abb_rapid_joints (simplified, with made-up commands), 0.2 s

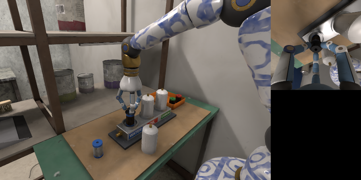R joints -7 25 1 92 0 62 164, 535 69 151, 0 0 -100, -91 -42 0, 33, tips 0 -24 147, 21 12 147, -21 12 147. Torso joints 472. Base. Camera 151 445 460, 64 -67 -38, -72 -70 3
MoveAbsJ [-7.2,25.3,1.3,92.4,-0.3,62.3,163.6], v10, fine, tool0;
g_MoveTo 32.5;
Set_thumb [0.0,-24.0,146.6];
Set_index [21.1,12.2,146.5];
Set_middle [-21.1,12.2,146.6];
Set_torso [471.5];
Set_base [0.0,0.0,0.0];

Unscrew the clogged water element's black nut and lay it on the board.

MoveAbsJ [-7.4,25.2,0.9,92.3,-0.2,62.4,165.0], v10, fine, tool0;
g_MoveTo 27.7;
Set_thumb [0.0,-19.0,146.6];
Set_index [17.1,10.2,146.5];
Set_middle [-17.1,10.2,146.6];
